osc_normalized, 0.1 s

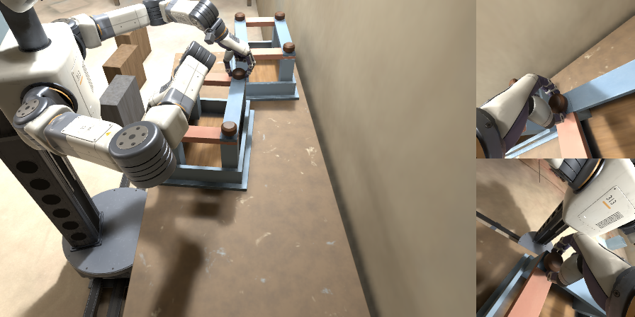R 347 -166 218, 0 -1 -100, -97 24 0, 40, tips 15 20 124, 24 75 125, 7 75 125, -10 40 62, -21 39 56. L 611 48 218, 0 1 -100, -98 21 0, 40, tips 16 -20 124, 23 -75 125, 6 -74 125, -10 -40 63, -21 -39 56. Camera 380 -898 821, 16 67 -73, 97 -24 -1

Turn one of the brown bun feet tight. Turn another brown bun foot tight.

[-0.001, -0.002, 0.000, -0.002, -0.001, -0.282, 0.48, 0.000, 0.000, 0.000, 0.000, 0.000, 0.000, 0.000, 0.000, 0.000, 0.000, -0.001, -0.009, 0.001, 0.006, -0.003, 0.001, 0.005, -0.001, -0.008, 0.004, -0.280, 0.49, 0.000, 0.000, 0.000, 0.000, 0.000, 0.000, 0.000, 0.000, 0.000, 0.000, 0.001, -0.009, 0.000, 0.000, 0.000]
